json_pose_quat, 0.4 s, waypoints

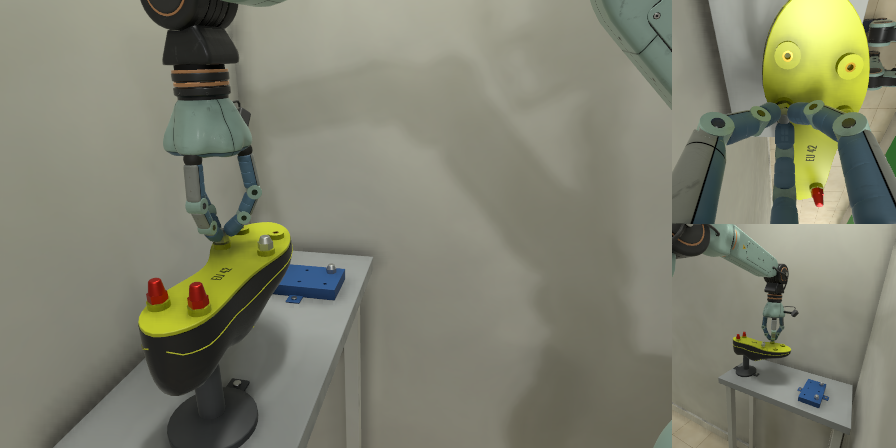R 530 -157 187, 0 0 -100, -78 63 0, 8, tips 0 -12 147, 11 6 146, -10 6 147. Base. Camera 349 329 368, 8 -94 -34, -100 -7 -3
{"arm": {"position": [0.530, -0.157, 0.187], "rotation": [0.000, -0.432, 0.902, -0.001], "gripper": 0.008, "thumb": [0.000, -0.012, 0.147], "index": [0.011, 0.006, 0.146], "middle": [-0.010, 0.006, 0.147]}, "base": [0.000, 0.000, 0.000]}

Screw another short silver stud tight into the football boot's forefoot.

{"arm": {"position": [0.530, -0.157, 0.186], "rotation": [0.001, 0.029, 1.000, -0.001], "gripper": 0.000, "thumb": [0.000, -0.007, 0.144], "index": [0.005, 0.003, 0.143], "middle": [-0.003, 0.002, 0.143]}}
